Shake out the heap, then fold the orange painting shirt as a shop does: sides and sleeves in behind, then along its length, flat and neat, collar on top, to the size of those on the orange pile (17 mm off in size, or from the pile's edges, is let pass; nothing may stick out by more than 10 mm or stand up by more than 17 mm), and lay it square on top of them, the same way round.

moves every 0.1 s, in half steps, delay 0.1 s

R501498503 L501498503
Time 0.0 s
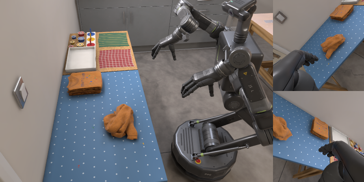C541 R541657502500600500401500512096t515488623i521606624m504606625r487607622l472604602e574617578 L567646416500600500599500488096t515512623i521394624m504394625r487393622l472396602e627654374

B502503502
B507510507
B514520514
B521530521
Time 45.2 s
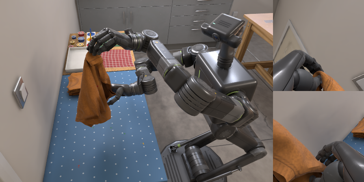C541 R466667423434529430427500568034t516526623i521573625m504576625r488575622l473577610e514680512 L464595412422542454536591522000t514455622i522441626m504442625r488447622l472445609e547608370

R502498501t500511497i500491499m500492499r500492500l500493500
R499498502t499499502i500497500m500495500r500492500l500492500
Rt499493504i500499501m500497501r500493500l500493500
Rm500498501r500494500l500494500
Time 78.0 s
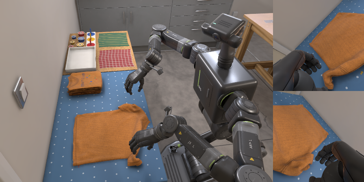C541 R501698478494600498412494452040t515519625i521574626m504574625r488575622l472577610e540653569 L511700386495600501600506492045t515483624i521423625m504423625r488423622l472420609e584648318

R482482536503486493500 L511488494500504491500
R490490522 L506492496
hold
hold
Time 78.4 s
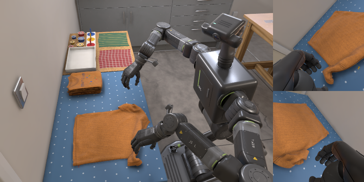C541 R497695486500600499417500444040t515519625i521574626m504574625r488575622l472577610e545652574 L513697384500600500599500489045t515483624i521423625m504423625r488423622l472420609e585646318

hold
hold
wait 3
L500498515500500504500t500503500i500498500m500498500r500498500l500498500
L500500530500500509500m500497500r500497500
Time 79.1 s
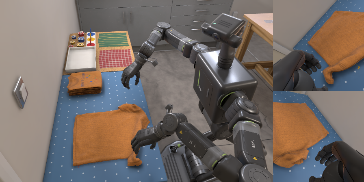C541 R497695486500600500417499444040t515519625i521574626m504574625r488575622l472577610e545652574 L513697384500600500599500489045t515483624i521423625m504423625r488423622l472420609e585646318

L496500542501500512500t500505500i500496500m500495500r500495500l501496500
L497500547501500512500t500502500i500498500m500498500r500498500l501498500
L495500550502500514500t500506500i500494500m500494500r500494500l501496500e460496517
L494502552502500514500t500502500i500498500m500498500r500498500l500498500
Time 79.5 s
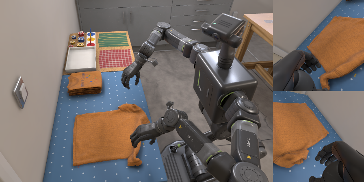C541 R497695486500600500417499444040t515519625i521574626m504574625r488575622l472577610e545652574 L512697392493600501599507489053t515487624i521420625m504419625r488419622l473417609e579646320

L493504554501500513500t500507500i500493500m500493500r500493500l500493499
L493508554501500513500t500502500i500498500m500499500r500498500l500498500
L493508556502500514500t500507500i500493500m500494500r500493500l500494499
L492510553503500512500t500502500i500498500m500498500r500498500l500499500
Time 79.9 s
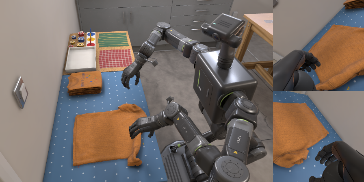C541 R497695486500600500417499444040t515519625i521574626m504574625r488575622l472577610e545652574 L510699404483599502598517489064t515492624i521414625m504414625r487413622l473411609e568647325

L492510551502500510500t500507500i500493500m500493500r500493500l500496499e446510537
L492512547500500509500t501502500i500498500m500498500r500499500e449508541
L491514544499500506500t501507500i500493500m500493500r500493500l500494498e453510541
R503498499 L492514542500500504500t500503500i500498500m500498500r500498500l500497499e458514540
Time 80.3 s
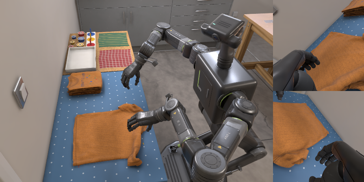C541 R497695486500600500417500444040t515519625i521574626m504574625r488575622l472577610e545652574 L507701415475597503596525490074t515497625i521408625m504409625r487408622l472407608e557649333

R503500499 L492516538500500504500t500508500i500493500m500492500r500493500l500494497e462516536
L492518533t500502500i500498500m500497500r500498500l500497499e468516532
L491524529t500507500i500493500m500492500r500493500l499494497e473522532
L493530525t500503500i500497500m500497500r500497500l499496498e477522527
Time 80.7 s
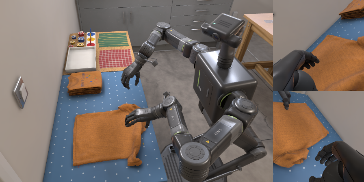C541 R497695486500600500417500444040t515519625i521574626m504574625r488575622l472577610e545652574 L505705423473596503596527490087t515504625i521402625m504402625r487402622l473404606e548653341

L495538522t500508499i500493499m500492500r500493500l499494497e480524524
L494536519t500502500i500498500m500498500r500497500l500498499
L495532515t500504499i500496499m500495500r500495500l500496498
L496528509
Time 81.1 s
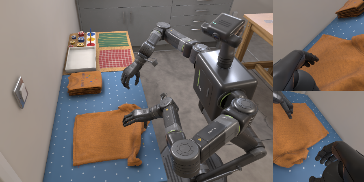C541 R497695486500600499417499444040t515519625i521574626m504574625r488575622l472577610e545652574 L502713428473596503596527490096t515510624i521396625m504396626r487396622l472397603e544658346

L499516506
hold
L503498499
hold
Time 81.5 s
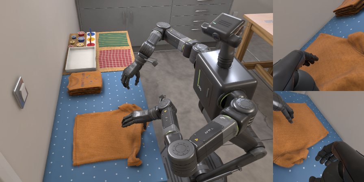C541 R497695486500600499417499444040t515519625i521574626m504574625r488575622l472577610e545652574 L502717430473596503596528490096t515512623i521394624m503393626r487393622l472395602e543661348

hold
hold
L502498496
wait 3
L501500498
L501504498
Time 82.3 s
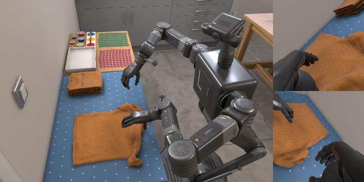C541 R497695486500600499417499445040t515519625i521574626m504574625r488575622l472577610e545652574 L502717430473596503596527490096t515512623i521394624m503393626r487393622l472395602e543661348

L502508496
L499508497
L499506497
L499506497
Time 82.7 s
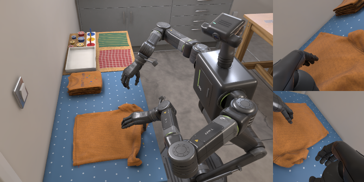C541 R497695486500600499417499444040t515519625i521574626m504574625r488575622l472577610e545652574 L501719429473596503596527490096t515512623i521394624m503393626r487393622l472395602e543662348

L499508497
L499508497
L501508498
L501508498
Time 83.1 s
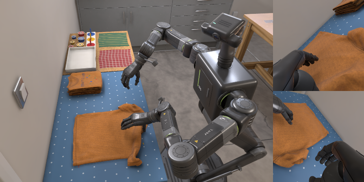C541 R497695486500600499417499444040t515519625i521574626m504574625r488575622l472577610e545652574 L501721429473596503596527490096t515512623i521394624m503393626r487393622l472395602e543663348

L499508497e498498499
L503498499
hold
L503498499t500499500
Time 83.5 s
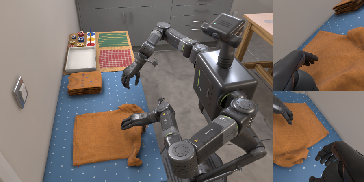C541 R497695486500600499417499445040t515519625i521574626m504574625r488575622l472577610e545652574 L501721429473596503596527490096t515513623i521394624m503393626r487393622l472395602e543663348

hold
hold
hold
L508498497e506510496
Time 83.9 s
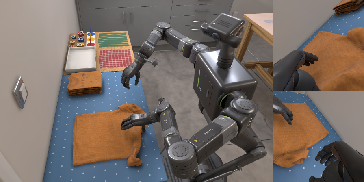C541 R497695486500600499417499444040t515519625i521574626m504574625r488575622l472577610e545652574 L501721429473596503596527490096t515512623i521394624m503393626r487393622l472395602e543663348

L512498497t501499500e506512496
L517500497t501500500e504506495
L520500496
L522498495
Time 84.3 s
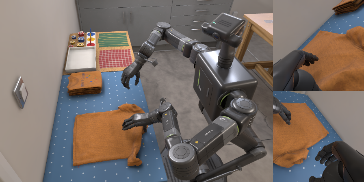C541 R497695486500600499417499445040t515519625i521574626m504574625r488575622l472577610e545652574 L503721429473596503596527490096t515511623i521394624m503393626r487393622l472395602e544664347

L524500495t500502499
L524500495t500503498
L524500495t499505498
L524500495
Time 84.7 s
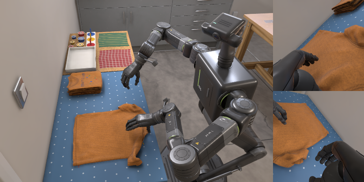C541 R497695486500600499417499444040t515519625i521574626m504574625r488575622l472577610e545652574 L508721428473596503596527490096t516513622i521394624m503393626r487393622l472395602e545665346

L521498496
L519498497t500501499
L514500498
L508500497
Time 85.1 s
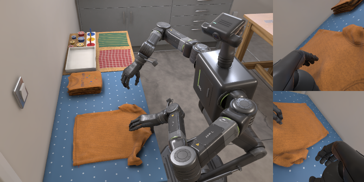C541 R497695486500600499417499444040t515519625i521574626m504574625r488575622l472577610e545652574 L512721427473596503596527490096t515516621i521394624m503393626r487393622l472395602e546666345

hold
L503498499
Lt500501500
L503496499t500502500
L502482496e499484497
L501466494e501476494
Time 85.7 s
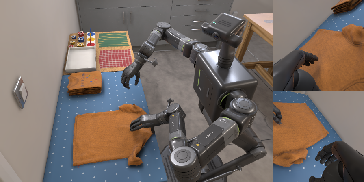C541 R497695486500600499417499444040t515519625i521574626m504574625r488575622l472577610e545652574 L512721427473596503596527490096t515515621i521394624m503393626r487393622l472395602e546666345

L500460489502500501500t500498501e507472485
L499464482t500496502e513474480
L501468474500502500500e522474470
L501472468500504500500e532476462
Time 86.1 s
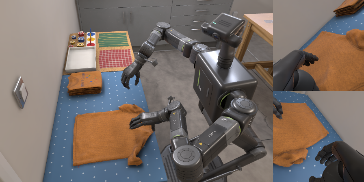C541 R497695486500600499417499444040t515519625i521574626m504574625r488575622l472577610e545652574 L512714425473596503596528490096t515515622i521394624m503393625r487393622l472395602e547661343

L500476456500506500500e546478451
L502480446499508502500e561478442
L503484440500510500500e574478437
L503484434502512501500e592484436
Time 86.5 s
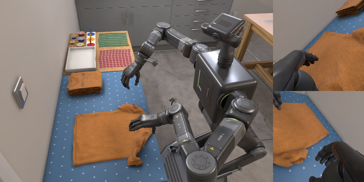C541 R497695486500600499417500445040t515519625i521574626m504574625r488575622l472577610e545652574 L512709417473596504595528486096t515513623i521394624m503393626r487393622l472395602e557656333

L503488429502512501500e599486441
L503490429500512500500
L503494435500510500500
L502496446500510500500
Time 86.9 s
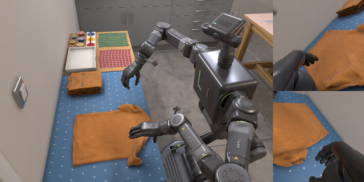C541 R497695486500600499417500444040t515519625i521574626m504574625r488575622l472577610e545652574 L512707402473596507593528478096t515513623i521394624m504393626r487393622l472395602e576653321

L503498469
L500498489
hold
hold
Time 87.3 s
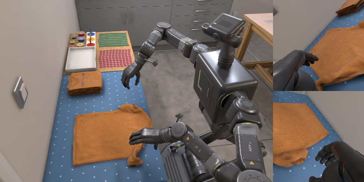C541 R497695486500600500417499445040t515519625i521574626m504574625r488575622l472577610e545652574 L513707395473596508592528473096t515513623i521394624m504393626r487393622l472395602e587652317

L502498501
hold
L499500506
L493504521
L485510533
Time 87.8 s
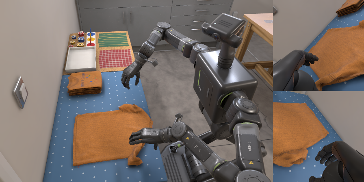C541 R497695486500600500417499444040t515519625i521574626m504574625r488575622l472577610e545652574 L513707396473596508592528474096t515513623i521394624m504393625r487393622l472395602e586653317

L480514539
L478518539
L476520535
L473522527499500502500e454510525
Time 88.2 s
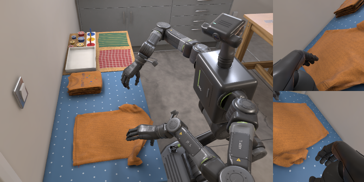C541 R497695486500600500417499445040t515519625i521574626m504574625r488575622l472577610e545652574 L509709402474596508592528473096t515513623i521394624m504393625r487393622l472395602e575654321

L473524521e462508520
L475522513
L477522507
L483514503
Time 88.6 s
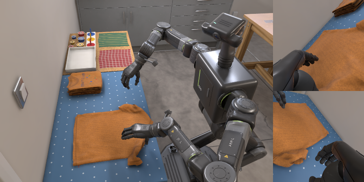C541 R497695486500600500417499444040t515519625i521574626m504574625r488575622l472577610e545652574 L502715408473596508592528474096t515513623i521394624m504393625r487393622l472395602e567657326

hold
L501500498
hold
L503498499
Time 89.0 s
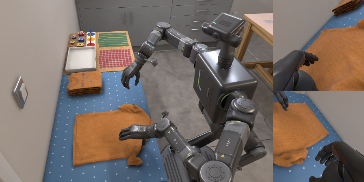C541 R497695486500600500417500444040t515519625i521574626m504574625r488575622l472577610e545652574 L500717408473596508592528473096t515513623i521394624m504393625r487393622l472395602e565658327

L500500500
L497502503
L495504502
L495504502
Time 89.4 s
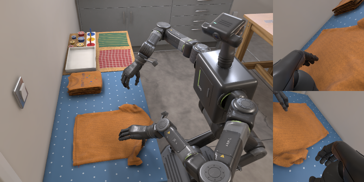C541 R497695486500600500417499444040t515519625i521574626m504574625r488575622l472577610e545652574 L499718408473596508592528474096t515513623i521394624m504393625r487393622l472395602e565658327

L497506503
L497506501
L497506501
L500506500501500498500
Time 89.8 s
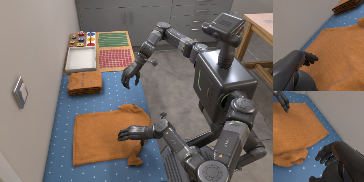C541 R497695486500600499417499445040t515519625i521574626m504574625r488575622l472577610e545652574 L498720409473596508592528474096t515513623i521394624m504393625r487393622l472395602e564659328

L500508500
L501508498
L503508499
L503498499
